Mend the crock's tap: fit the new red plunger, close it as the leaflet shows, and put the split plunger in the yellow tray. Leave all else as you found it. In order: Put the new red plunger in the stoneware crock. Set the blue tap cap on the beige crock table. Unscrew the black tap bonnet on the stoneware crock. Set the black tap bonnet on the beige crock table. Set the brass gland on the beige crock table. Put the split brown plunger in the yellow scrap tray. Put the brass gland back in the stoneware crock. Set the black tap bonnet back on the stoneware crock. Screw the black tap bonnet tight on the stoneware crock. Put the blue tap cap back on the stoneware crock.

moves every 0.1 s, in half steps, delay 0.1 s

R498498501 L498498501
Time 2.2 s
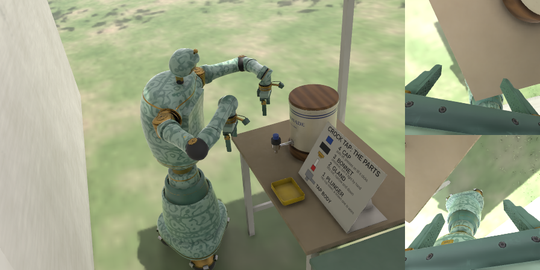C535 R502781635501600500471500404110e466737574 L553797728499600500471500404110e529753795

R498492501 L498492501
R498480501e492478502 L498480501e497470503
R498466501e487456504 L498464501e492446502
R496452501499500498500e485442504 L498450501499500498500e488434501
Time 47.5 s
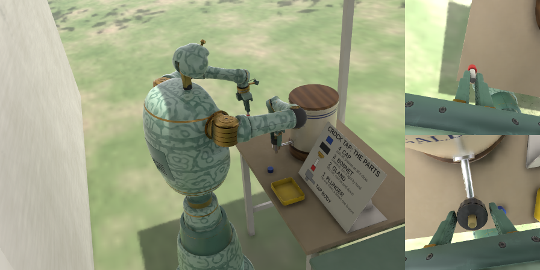C535 R559807664500600500515500401061e569728596 L527795725508600502529500404011e452729740

R498498499500614500500e497530490
R500498500500614500500
R500498500500612500500
R500496500499612498500
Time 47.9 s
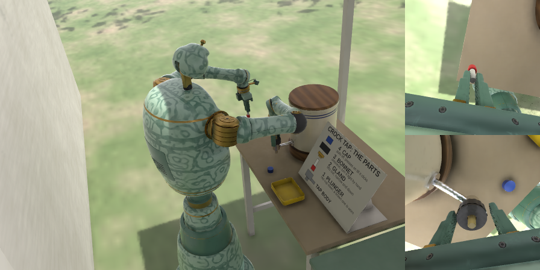C535 R559807664500600500438500422061e569733594 L527795725508600502529500404011e452729740

R498498499499614498500e493534491
R498498499500614500500
R499498498500614500500
R500496500500606500500
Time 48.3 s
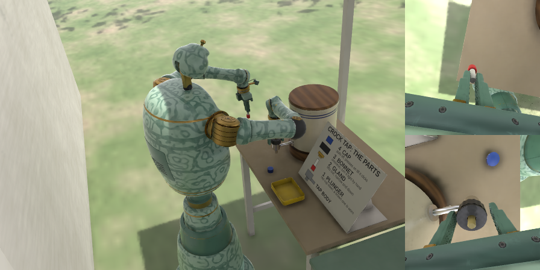C535 R558807663500600500400500492061e567739593 L527795725508600502529500404011e452729740

R499498498500568500500
R499498498500526500500
hold
hold
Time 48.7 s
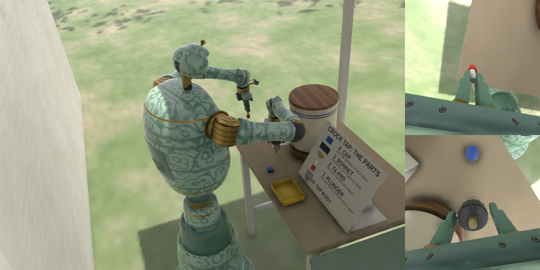C535 R558807663500600500402500522061e567741592 L527795725508600502529500404011e452729740

R498498501499498498476
R498498501499488498500
R498498501500452500500
R498498501500412500500
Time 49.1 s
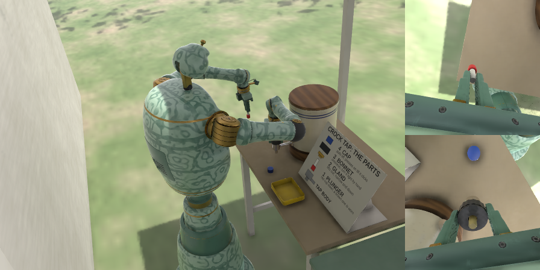C535 R559807663500600500400500508049e567740593 L527795725508600502529500404011e452729740

R498498501500390500500e504482505
R498498501500386500500
R498498501500386500500
R498498501500386500500
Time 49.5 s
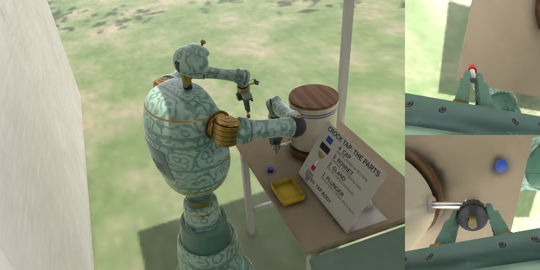C535 R559807664501600500424500434049e568735594 L527795725508600502529500404011e452729740

R498498501501386502500
R498498501501386502500
R496498499500386500500
R496498499500388500500e500488506
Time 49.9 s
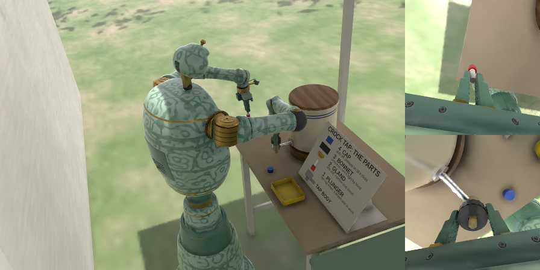C535 R559807664501600500496500400049e569729596 L527795725508600502529500404011e452729740

R496498499501386502500
R496498499501388502500
R498498499501386502500
R498500499501394502500
